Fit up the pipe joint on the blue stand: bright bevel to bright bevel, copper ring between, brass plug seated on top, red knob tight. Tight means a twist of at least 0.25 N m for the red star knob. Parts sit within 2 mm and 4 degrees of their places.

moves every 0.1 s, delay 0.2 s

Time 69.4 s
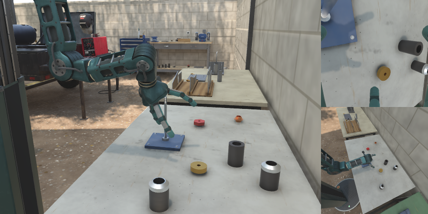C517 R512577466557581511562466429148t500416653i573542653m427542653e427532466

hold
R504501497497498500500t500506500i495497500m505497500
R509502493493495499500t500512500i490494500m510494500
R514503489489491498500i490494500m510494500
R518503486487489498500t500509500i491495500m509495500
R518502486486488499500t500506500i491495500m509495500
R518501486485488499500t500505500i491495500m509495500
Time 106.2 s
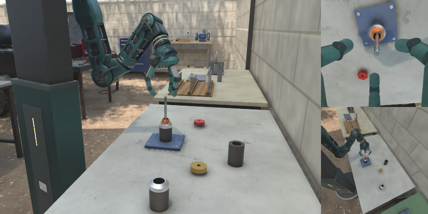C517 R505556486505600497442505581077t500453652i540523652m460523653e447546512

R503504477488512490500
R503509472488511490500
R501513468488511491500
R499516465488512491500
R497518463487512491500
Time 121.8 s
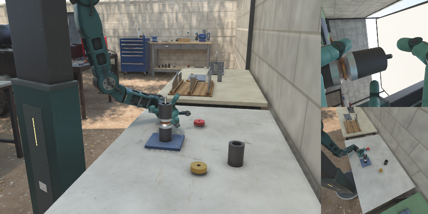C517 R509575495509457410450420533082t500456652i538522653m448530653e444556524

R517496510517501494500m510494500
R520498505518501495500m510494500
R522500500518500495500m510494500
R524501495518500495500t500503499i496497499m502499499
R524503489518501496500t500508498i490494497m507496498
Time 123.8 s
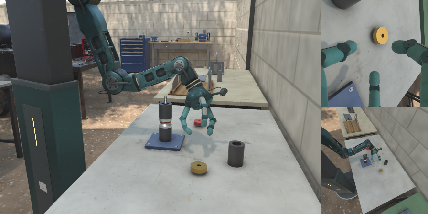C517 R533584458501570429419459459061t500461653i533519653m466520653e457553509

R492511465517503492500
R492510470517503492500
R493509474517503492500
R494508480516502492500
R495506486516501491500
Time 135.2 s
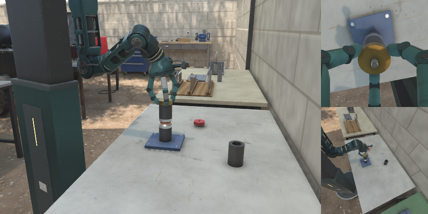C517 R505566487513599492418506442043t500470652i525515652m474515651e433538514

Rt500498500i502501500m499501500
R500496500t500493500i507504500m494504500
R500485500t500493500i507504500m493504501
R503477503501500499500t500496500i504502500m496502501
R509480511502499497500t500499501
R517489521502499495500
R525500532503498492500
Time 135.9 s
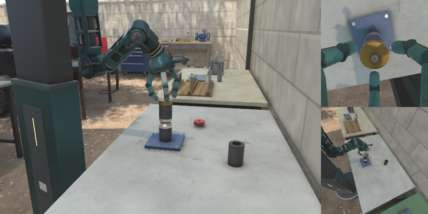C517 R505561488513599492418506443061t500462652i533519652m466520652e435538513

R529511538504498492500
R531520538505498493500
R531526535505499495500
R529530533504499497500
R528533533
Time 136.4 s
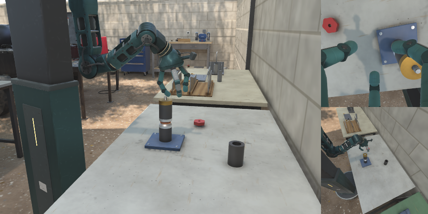C517 R518563503524597498421518441060t500462653i533519652m467519652e434538515

R527535533502499499500
R526536533
R525536532502500500500
R523534530
R518530526501500500500
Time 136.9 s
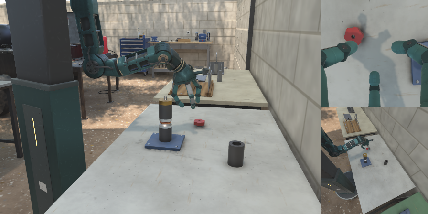C517 R533579520526596503423523441060t500462653i533519652m467519652e439538515

R512523520
R506512511500500500500
hold
hold
hold
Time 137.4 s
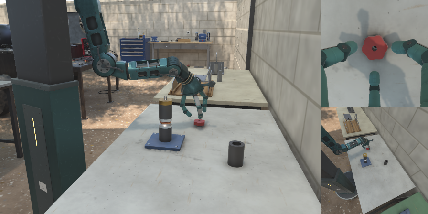C517 R541593532525597504422522441060t500462653i533519652m467519652e446537517

hold
hold
hold
R500501500
hold
hold
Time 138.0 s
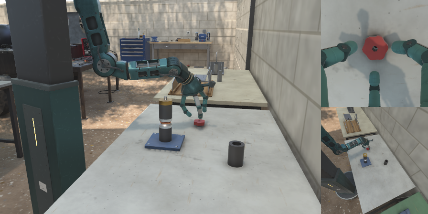C517 R541592532525597504422523441060t500462653i533519652m467519652e446537517

hold
R503505500500500504500
R505511500499500508500
R506515500499500509500
R504516501499500507500
R503516501500500504500
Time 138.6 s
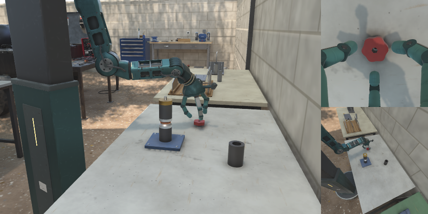C517 R542595532520598503421518441060t500462653i533519652m467519652e450536517

R501514500
R499509500
hold
hold
R500500500t500503499i498499500m502499500
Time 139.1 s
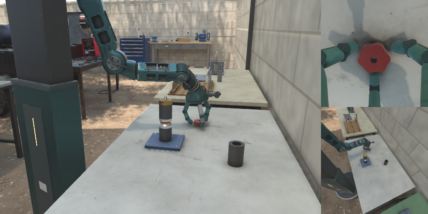C517 R543602532514599503420513441060t500462653i533519652m467519652e456535517

Rt500509499i493496500m507496500
Rt500512500i490494500m510494500
Rt500511500i490494500m510494500
Rt500501500i497499500m503498500
Rt500504498i493496497m508495497
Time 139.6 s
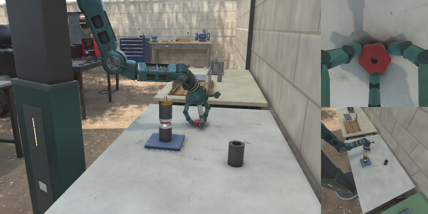C517 R543602532514599503420513441047t500469652i528516652m472516652e456535517

Rt500510495i486492493m514492493
Rt500512495i485491493m516491493
hold
hold
R500498500
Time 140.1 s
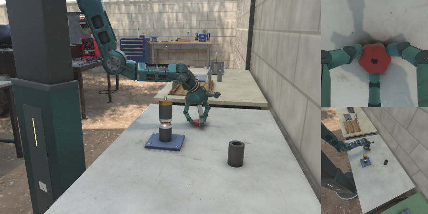C517 R543602532514599503420513441041t500472652i525515652m474515652e456535517

R499488500500500498500
R497478499500500495500
R494474499501500492500
R493475499501500491500
R495484499501500494500
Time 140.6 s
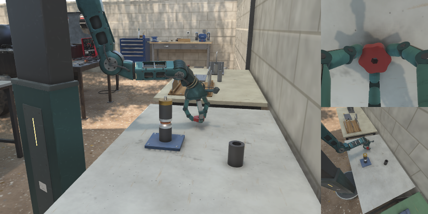C517 R542596532518598503421516441041t500472652i525515652m474515652e453536517

R499493500
hold
hold
hold
R499500500
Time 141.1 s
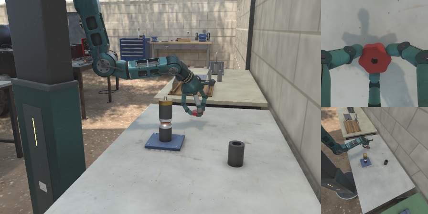C517 R541591532525597504422523441041t500472652i525515652m474515652e446537517

hold
R499501500
hold
hold
hold
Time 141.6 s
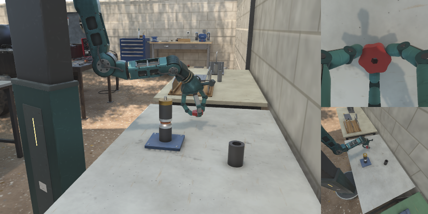C517 R540591532525597504422523441041t500472652i525515652m474515652e446537517

hold
R494490490
R488480479501501500500
R481472471
R477469468
R475467467499501500500
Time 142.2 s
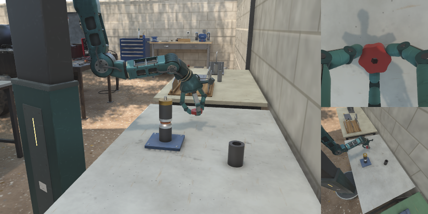C517 R538587528525597504422523442041t500472652i525515652m474515652e444538516

R475467467499502501500
R475468468499503502500
R475468468500503502500
R473470466499504503500
R472473465499505505500
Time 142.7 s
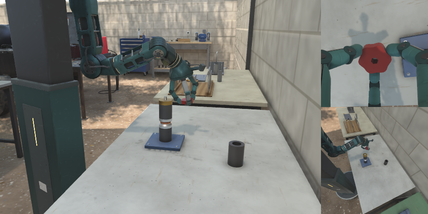C517 R526571511525597504421523444041t500472652i525515652m474515652e436538515

R471476464499506507500
R471479464500506508500
R473484469500506508500
R478488475500505507500
R487493486
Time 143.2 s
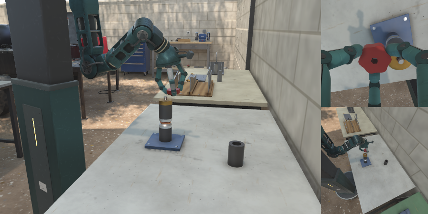C517 R511557494518598501414516451041t500472652i525515652m474515652e437538512

R495498495499501502500
R500500500i486491494m515490493
hold
Ri486491494m514490493
hold
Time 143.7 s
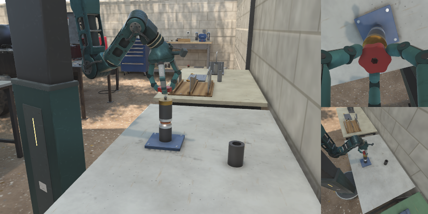C517 R504554487511599500411510455041t500472652i525515652m474515652e439538510

hold
R501499500i486491494m514490494
Ri486491494m514490494
Ri486491494m514490494
Ri486491494m514490494
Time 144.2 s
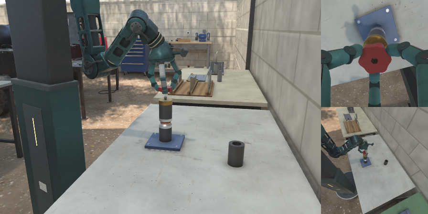C517 R505554487511599500411510455041t500472652i525515652m474515652e439538510

Ri486491494m514490494
R500503500i486491494m514490494
R500507500i486491494m514490494
R500510500501500499500i486491494m514490494
R500511500i486491494m514490494
R500508500500504500500i486491494m514490494
R500504500500511500500i486491494m514490494
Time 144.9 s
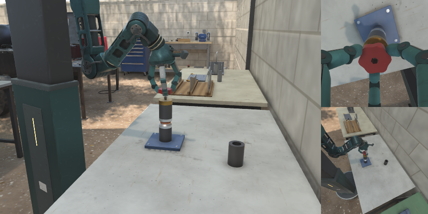C517 R505557487512599500411511455041t500472652i525515652m474515652e438538511

R500500500499516500500i487491494m514490493
R500500500500518500500i487491494m514490493
R500500500500519500500i487491494m514490493
R500500500500519500500i487490494m514490494
R500500500500518500500i487491494m514490493
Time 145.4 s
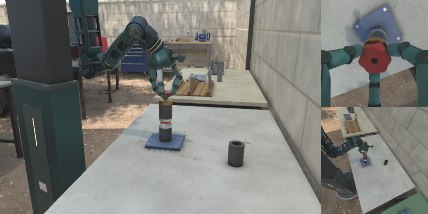C517 R505559487512599498404511473041t500472651i525515652m474515652e434538514

R500500500500518500500i487491494m514490494
R501500500500514500500i487491494m514490494
R500500499500507500500i487491494m514490494
Rt500510497i487490494m514490494
Ri487490494m514490494
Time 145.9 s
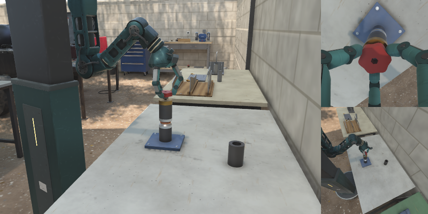C517 R505559487510599495401511503041t500472651i525515652m474515652e431538516

R500500500499500500500i487491494m514489493
Ri487491494m514489493
Ri487491494m514489493
Ri487490494m514490493
R501500499t500505498i493495497m507495497
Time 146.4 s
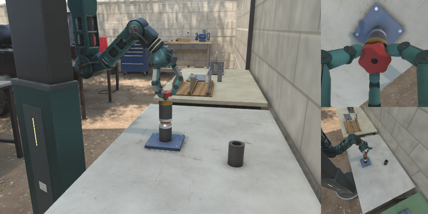C517 R505559487511599494401511505041t500472652i525515652m474515652e431538516

R501500498501500501500t500499500i499500500m500500501
R501501496502500503500i501500500m499500500
R501502494503500504500t500498500i501501500m499500500
R502502492503500506500t500498500i502501500m499500499
R502502490503500507500t500497500i503502500m500500499
R511502490503499506500t500491500i508505500m496502499
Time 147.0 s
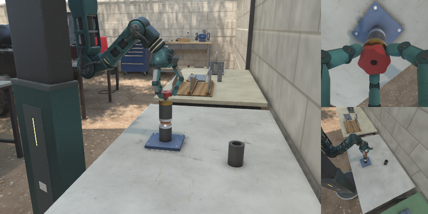C517 R505559486508600497400508505046t500470652i526515652m471517653e434538514

R527501492501497503500t500489500i510506500m495503499
R536500489500496501500m497502499
R532500479499496500500m503498499
R517500471500496499500t500498501i502501501m507496500
R499500466500495499500m511493500
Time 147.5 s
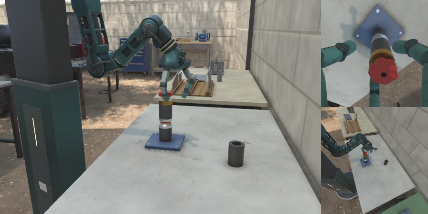C517 R513560483499600501400499502073t500459652i535520652m454526652e446537508

R480500471499494500500m513493499
R465501483500494501500m506496499
R464501502500494500500
R472501519499494500500m496502502
R487501530499495500500m495503502
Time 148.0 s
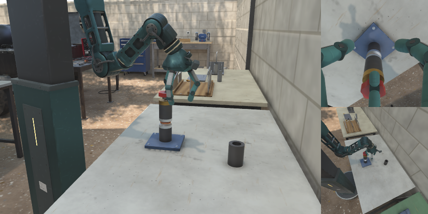C517 R512559470500600501400500496065t500457653i537522653m469518651e449535503

R504501534500495501500m495503502
R520501530501495500500m493504502
R535500521500496499500m498501501
R538500504500497499500m503498499
R534500487500497499500m506496499
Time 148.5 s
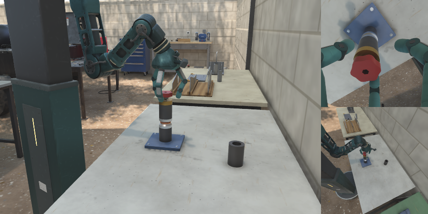C517 R505560481499600501401499486072t500457653i537522653m460523653e443537508

R521500474500496499500m508495499
R504499466500496500500m510494499
R486499467499495500500m511494499
R470500477500494500500m503498499
R466501495500494500500
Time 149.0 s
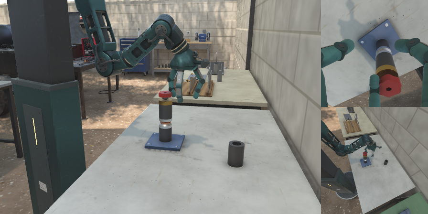C517 R521560477500600500402500480069t500457653i537522653m463521652e453534503

R469501513500495500500m495503501
R482501527500495500500m495503501
R497501534500495500500m494503501
R514500532500496500500m494504501
R530500525500497500500m499501500
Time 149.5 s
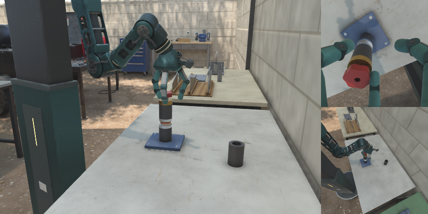C517 R506560476500600500404500471066t500457653i537522653m467519652e445537505

R536500510500497500500
R535500493500496500500m506497500
R525500478500496499500m508495500
R511499467500496499500m510494500
R493499465499495500500m510494499
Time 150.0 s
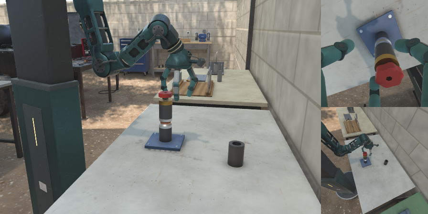C517 R518560486499600500407499464076t500457653i537522653m454527653e451535505

R476500472500494500500m504498499
R469501488500495500500
R469501507500495500500m497502501
R478500523499495500500m495503501
R490500533500495500500m494504501
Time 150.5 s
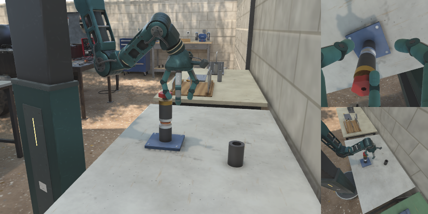C517 R514560473500600501410500457065t500457653i537522653m468519651e452534500

R507500535500496500500m493504501
R524501531500496500500
R533501517500497500500
R536500499500497500500m505497500
R530499483500496499500m507496500
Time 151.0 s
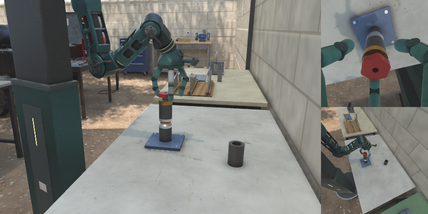C517 R509560485500600500413500450073t500457653i537522653m458525653e448536506

R517499470500496499500m509495500
R500499464500495499500m510494499
R482500467500494500500m504498499
R471500482500495500500
R468500501499495500500m496502501
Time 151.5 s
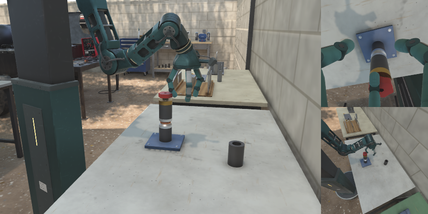C517 R522560480499600500417500444066t500457653i537522653m466519652e457533500

R475500519499495500500m495503501
R486501531500495500500m494503501
R495501530501497500500m494504501
R501500519
hold
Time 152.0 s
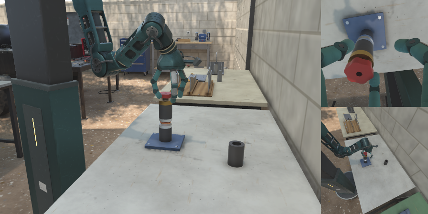C517 R509560480499600500423500436071t500457653i537522653m461522653e449535503

hold
R501500498500500500500m502499500
Rm503498500
Rm504498499
R507500505
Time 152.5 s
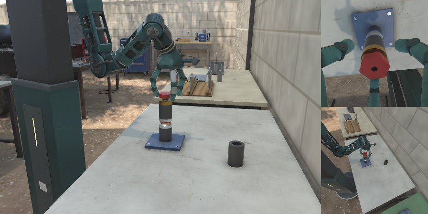C517 R509560485500600500423500436072t500457653i537522653m459524653e448536505

R518500514m505497499
R528500513
R534500502m509495499
R531499486m511493499
R521499470m514492499
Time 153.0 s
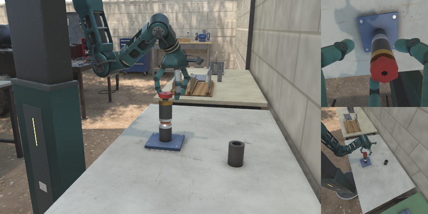C517 R514560489499600500423499436075t500457653i537522653m455526653e451535505

R503500461m513492498
R484500465
R471500481
R467499500m496502501
R472500516m494503502
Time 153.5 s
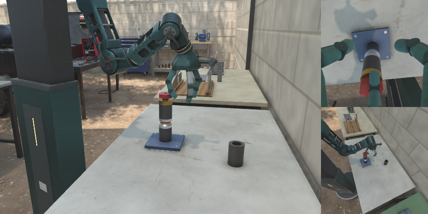C517 R520560477499600500423500436065t500457653i537522653m469518651e458532498

R483501526m494504502
R497501533m493504502
R513501535m498501501
R516500530m501499500
R507500520m504497499
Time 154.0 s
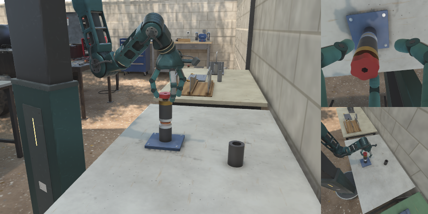C517 R509560483500600500424500435072t500457653i537522653m459523653e449536504

R491500503m504498499
R478500485
R478500471
R490500461
R503500473
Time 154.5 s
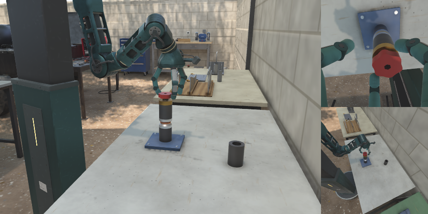C517 R508560489500600500423500436070t500457653i537522653m462522653e446537507

R512500503
R516500527
R518500533
R515499528
R505499518m507496499
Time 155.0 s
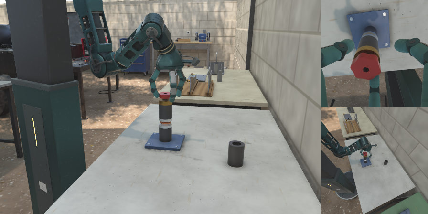C517 R509560484499600500424499436073t500457653i537522653m459524653e448536504

R491501503m506497499
R479501486m502499500
R479500472m499500500
R490499461
R502499473
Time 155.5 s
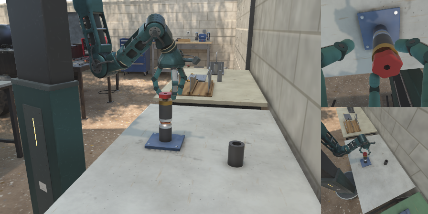C517 R508560489499600500423500436068t500457653i537522653m464521652e446537507

R510500503
R516501527
R519501533
R515499528
R505499518m507496500
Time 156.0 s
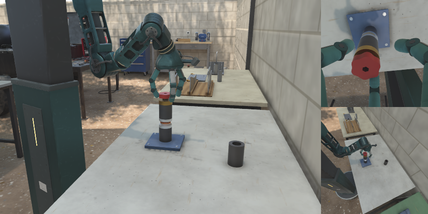C517 R509560484499600500423499436073t500457653i537522653m458524653e448536504

R490501504t500506500i495497500m498501500
R478502487
R476501482t500506500m495503500
R486500489t500502499i497498499m506496499
Rt500506498i492495498m514492498
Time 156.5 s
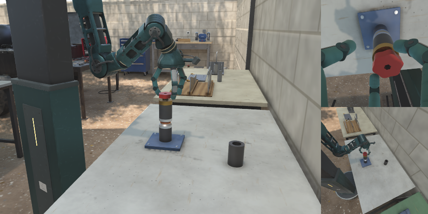C517 R508560490499600500423500436067t500461653i534520653m459524653e446537507

Rt500501500i499499500m504498500
Rm504498500
Rm502499501
Rt500502500i498499500m502499500
R499500500500501500500t500505500i496497500m506497500
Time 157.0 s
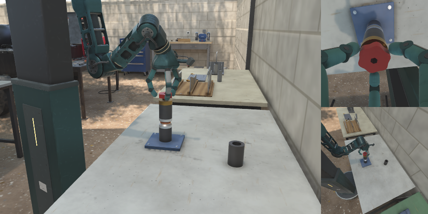C517 R505560487500600500423500436056t500465652i530517652m465520652e444537507

R500500500t500505500m510494500
R500500500500502500500t500505500i496498500
R500500500500502500500t500500499i496498500m504498500
R500500499500502500500t500505498i495497498m504497498
R500500499500504500500t500515494i483490492m516490492
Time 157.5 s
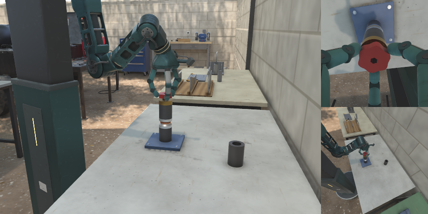C517 R505560487500600500422500437045t500469653i527515652m474515653e444537507

R500500500500511500500t500524490i473484485m527484485
R500499500500519500500t500527488i471483482m531482481
R500499500500523500500i471483483m530482482
R500499500500524500500
R500499500500524500500
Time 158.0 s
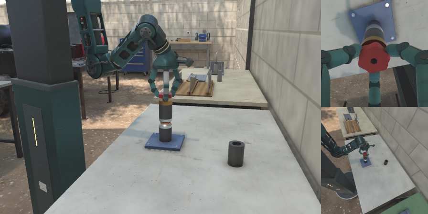C517 R505560487499600500414500450040t500471652i524514651m475514652e443537508

R500499500499525500500m530482482
R500499500499525500500
R500499500500524500500
R500499499500520499500
R500499499500516500500
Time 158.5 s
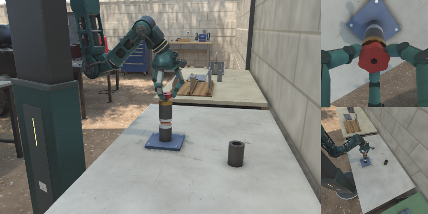C517 R505560487499600500400499490040t500471652i524514651m475514652e438538512

R500499499499512500500
R501499499500509500500
hold
R500499499500503500500
hold
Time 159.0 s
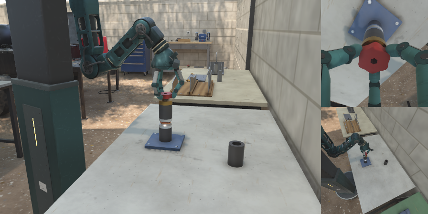C517 R505561487500600500401500515040t500471652i524514651m475514652e437538513

hold
R500499499500500500500t500519493i478487489m523485488
Rt500507498i492495497m508495497
R500499499500500500500t500499500i501500500m499500500
R501499499500497500500t500499500
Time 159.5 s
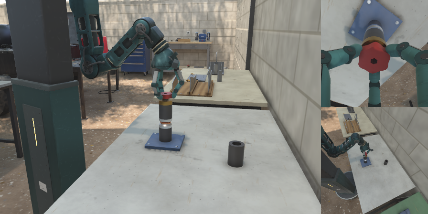C517 R505560487500600501401500516040t500471652i524514651m475514652e437538513

R501499500500487501500t500498500i501501500m499501500
R500500500500476501500t500498500i502501500m499501500
R500500500500470500500
R500500500500470500500t500502500i499499500
R500500500500480500500t500504500i497498500
